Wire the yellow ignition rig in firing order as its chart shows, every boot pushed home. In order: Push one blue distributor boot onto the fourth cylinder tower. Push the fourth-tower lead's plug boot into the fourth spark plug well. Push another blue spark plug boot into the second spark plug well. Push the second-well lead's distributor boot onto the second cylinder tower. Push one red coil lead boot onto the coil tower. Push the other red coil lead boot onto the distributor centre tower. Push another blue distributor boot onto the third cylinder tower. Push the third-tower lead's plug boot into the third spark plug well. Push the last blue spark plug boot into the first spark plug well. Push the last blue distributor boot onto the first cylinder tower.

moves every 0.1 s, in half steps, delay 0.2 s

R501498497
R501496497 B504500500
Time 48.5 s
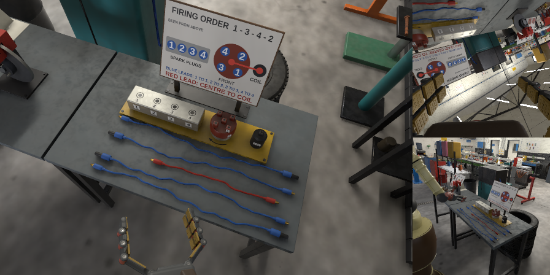C562 R481655282472525593408464482132e447556179

B512500500
B522500500
B528500500
B527500500
B518500500
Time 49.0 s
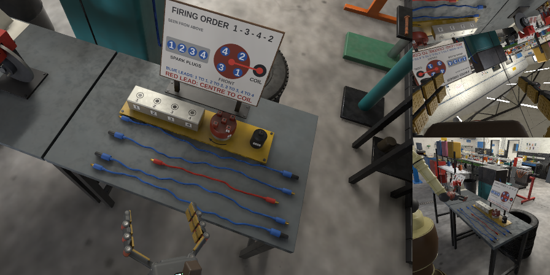C562 R483654287472525593408464482132e449556184

hold
hold
hold
hold
hold
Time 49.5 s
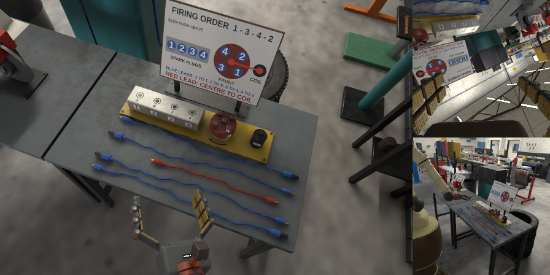C562 R485654292472525593408464482132e451556190

hold
hold
hold
hold
hold
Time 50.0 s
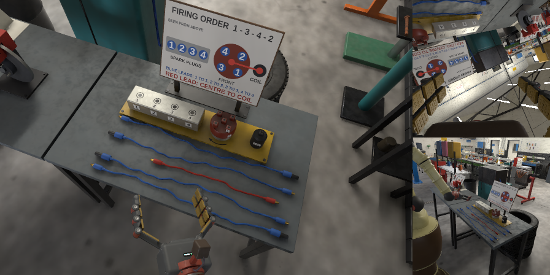C562 R486655293472525593408464482132e452556191

R504500500500498496460
R509504501501494491460
R517508504500492485460
R522512506500488478500
R527516508499484472500
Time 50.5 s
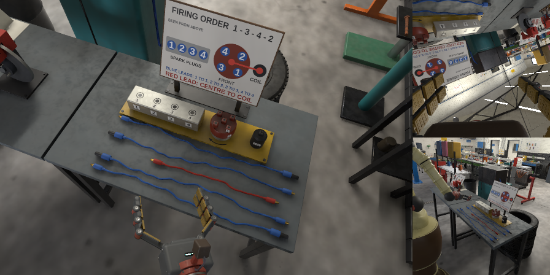C562 R487656294471527592407470479132e454556192

R532520509498482468460
R532520510500480468460
R532518510500478468460
R532518509501478467460
R532518509501480467460
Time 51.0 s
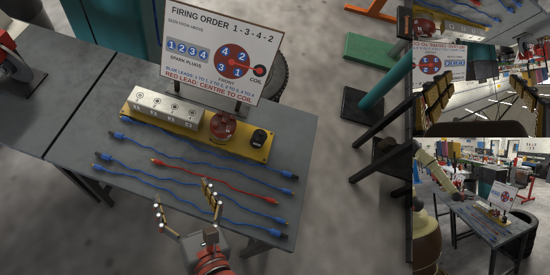C562 R494661297464535587407493464102e461557197

R530520509501480467460
R530518509501478467460
R530518509500476470460
R530518509502476469467
R530518509502476469500
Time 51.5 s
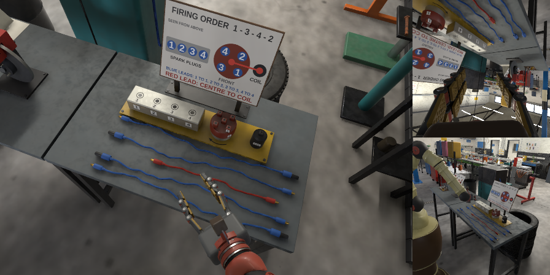C562 R503666300459545579418520446056e470560203

R527518508503476471500
R527516508503476471500
R527518508503476471500
R528516510503474471500
R528516510503474471500
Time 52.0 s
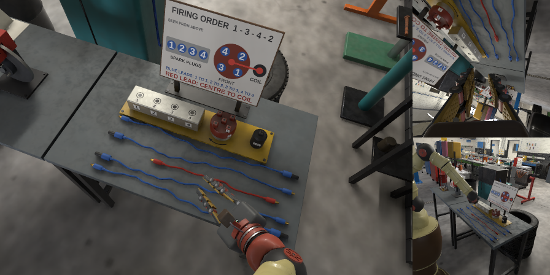C562 R511673303455556570443543429028e479563209

R528518510503474471500
R527518508503474471500
R527516508503474471500
R527516508504472472500
R528516510504472472500
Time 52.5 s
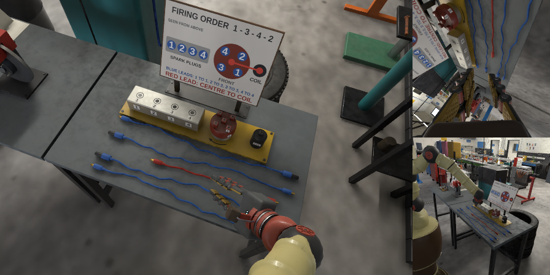C562 R518677306455565561472555421028e484566214

R528518510504472472500
R528516510504472472500
R527516508502472473500
R528514510502470473500
R528516510502470473500
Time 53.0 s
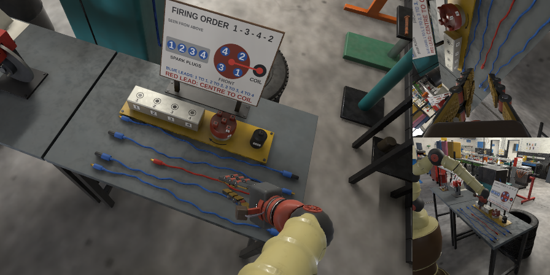C562 R526683309457574552507560420028e489569219

R528518510503470475500
R527518508503470475500
R527516508503470475500
R527516508501470476500
R527516508501468476500
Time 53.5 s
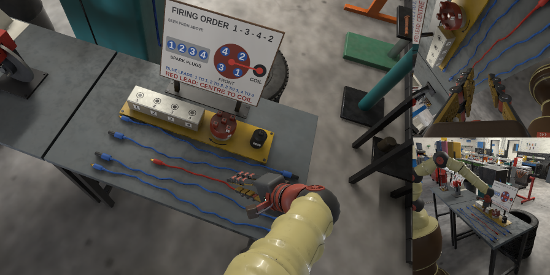C562 R534688312461582542542556429028e493573225

R528516510501468476500
R529516512501468476500
R528516510500468478500
R527516508500468478500
R528516510500468478500
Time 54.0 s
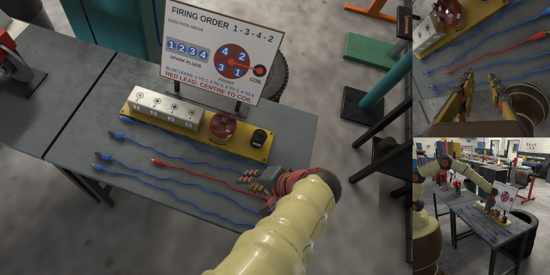C562 R542693315468589532571545446028e496577231

R528516510500468478500
R528516510500466478500
R528518510498466479500
R528518510498466479500
R528516510498466479500
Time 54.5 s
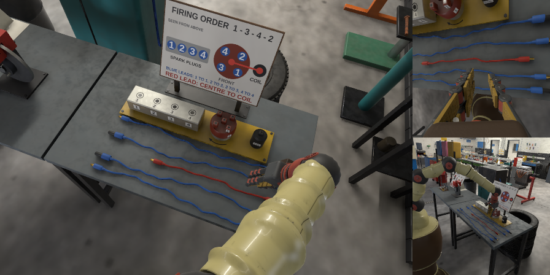C562 R550698318477594523591530471028e499581236

R528514510498466479500
R528516510496466480500
R528516510496466480500
R528518510495466483500
R531516511495466483500
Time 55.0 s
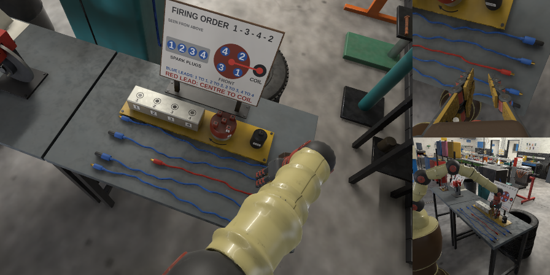C562 R558704321488598515599512501028e502586242

R530516509495466483500
R528514510495466483500
R526516511493464483500
R529516512493464483500
R531516511491466484500
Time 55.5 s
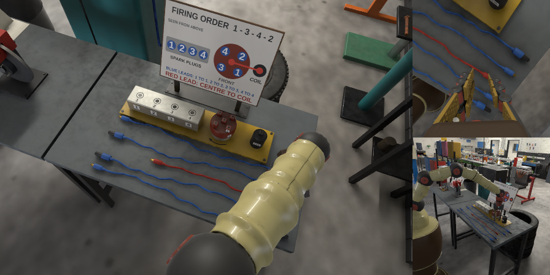C562 R567709324500600507594498535028e504593249

R531516511491466484500
R528518510491466484500
R528516510491464484500
R525516509489464485500
R525518507488466486500
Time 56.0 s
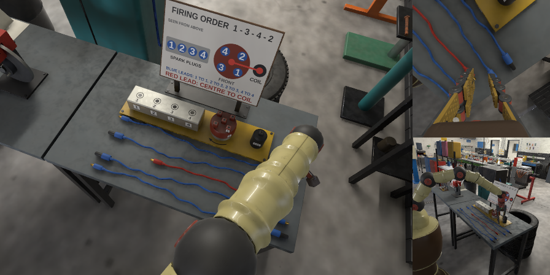C562 R575715328512599501577490564028e506599254

R521524504488466488500
R520526500486464488500
R514528498485464489500
R512528497485466489500
R507528495486470493500
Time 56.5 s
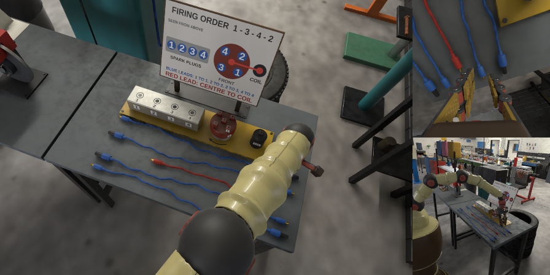C562 R582722329523597495551493586028e507605259

R507522495487474495500
R505516496491482495500
R503508497494488496500
hold
hold
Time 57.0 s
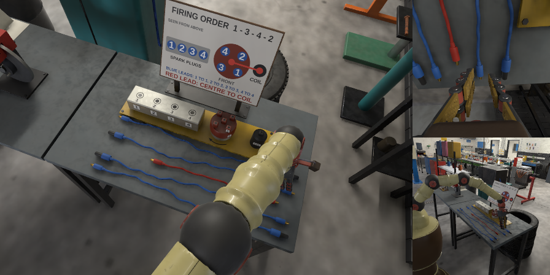C562 R584728328529595490532500595028e507610262

hold
R497498497
R497500499
R498508496
R498520496
R501538493
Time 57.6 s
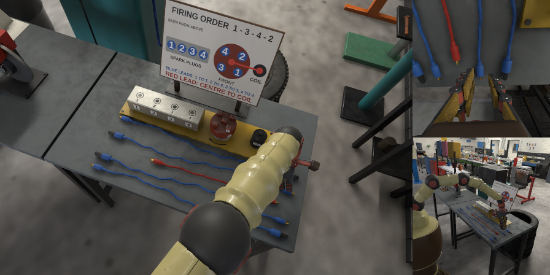C562 R584729328529595490531500595028e507610262

R503550492503502501500
R508550492
R508540492
R505524496
R501510497
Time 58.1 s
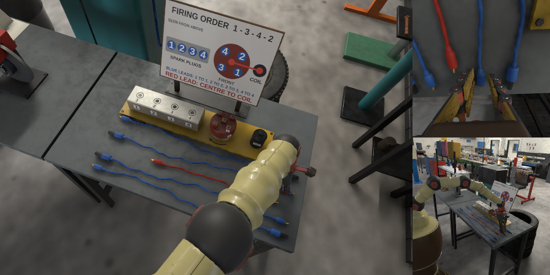C562 R585740327528595490533500595028e510617264

R499504498
hold
hold
R499502498
R499500498499500498472
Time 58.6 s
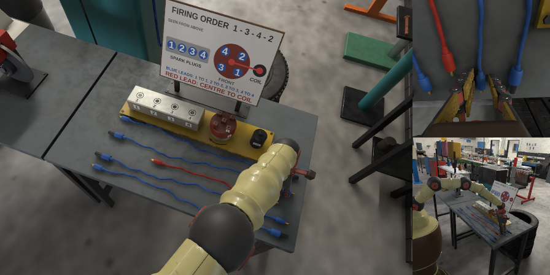C562 R586742327528595491532500595028e511618264

R499498498
hold
hold
hold
hold
hold
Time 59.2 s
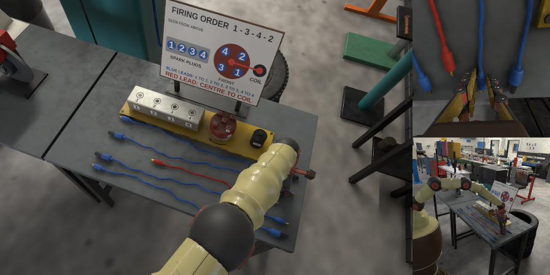C562 R586742327529595490532500595018e511618264

hold
hold
hold
R497486499
R496472500502500499500
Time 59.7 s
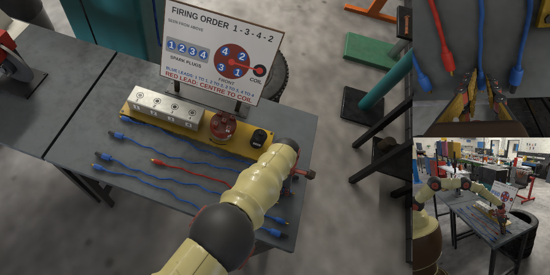C562 R586742327529595490532500595016e511618264

R492452501504502498500
R484440502507506497500
R475432508513510495500
R465432515517514493500
R456438518523520493500
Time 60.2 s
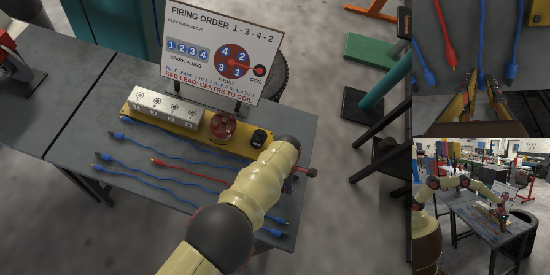C562 R585735327530595493534497594016e508612262

R451446523528522490500
R451450523531522491500
R451450523533522495500
R451450523533520497500
R451454523534520499500
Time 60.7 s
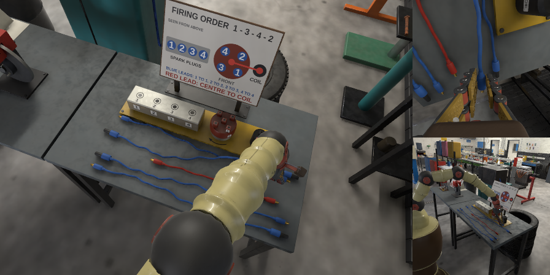C562 R573719333538592510550471582016e495595253

R451456523533518501500
R451460527534518503500
R452466531535516505500
R452470535535516507500
R451474538536514509500
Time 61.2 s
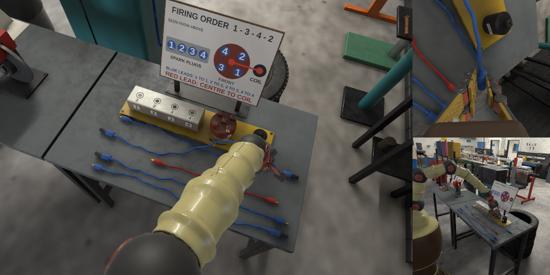C562 R561709339541587528561451562016e487588246

R449476539537514511500
R451478538536512513500
R451478540534510514500
R451478540535510516500
R450478540534510520500
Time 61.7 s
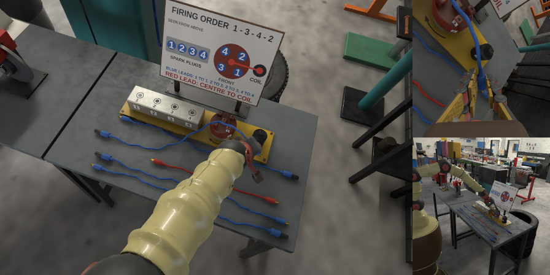C562 R549703349540578549573441535016e479587240

R447478539533510521500
R450480540533510521500
R450482542533510521500
R451484544533508523500
R455494547531508524500
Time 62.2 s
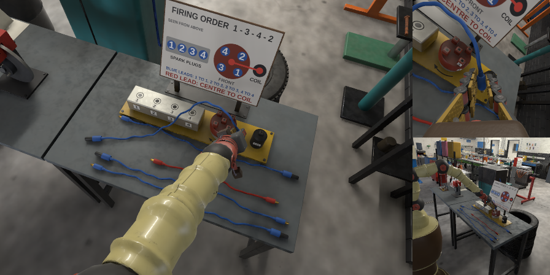C562 R535697361532565568586449508016e475588239

R461502551530510525500
R465508556531510524500
R470512558531510524500
R480520556531512522500e510546556
R488524555531514522500
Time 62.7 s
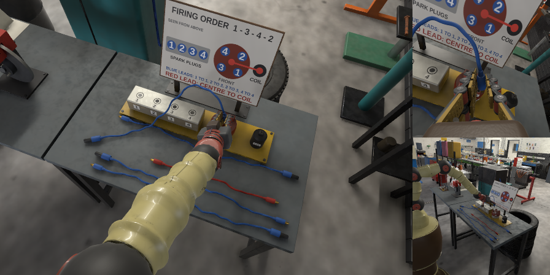C562 R524698375527551582594470488016e475593247

R498528553530514520500
R507534547527514519500
R511532537522512517500
R510528524519510514500
R507520512512506508500
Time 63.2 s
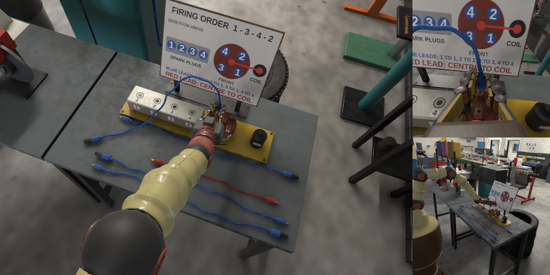C562 R522706390530535589595493471016e477606260

R504514505506504504500
hold
R501500497
hold
hold
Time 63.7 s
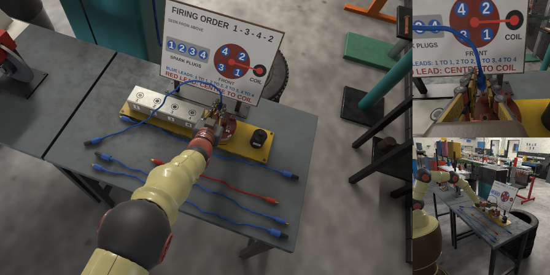C562 R523710393532530590594500466016e477611263

hold
hold
R503492497
R502492495
hold
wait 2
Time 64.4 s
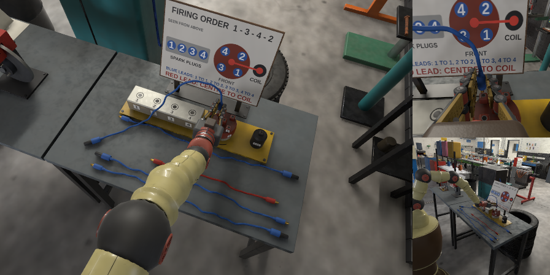C562 R524710392532530590594500467016e477611263

R504500498
R504504498503500501500
R505510496503500503500
R504514494
R502518495501500502500
R500520496
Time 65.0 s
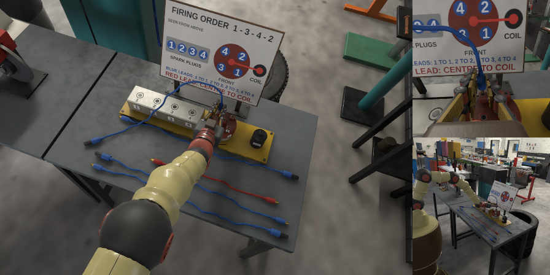C562 R524712392532529590594502466016e478613264

R500522496498500501500
R500526494
R500522494496500502500
R500524494
R500524494
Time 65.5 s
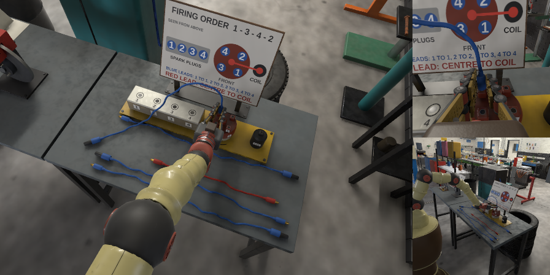C562 R524715392531529591594502467016e479616265

R500522494494500502500
hold
hold
R500504496496500502500
R501494497498500501500
R501492497
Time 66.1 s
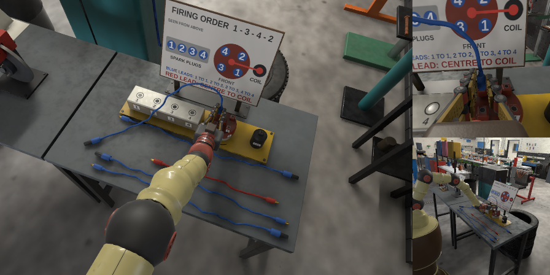C562 R524717392531529590594502467016e479617265

hold
hold
R501492497502500499512
hold
hold
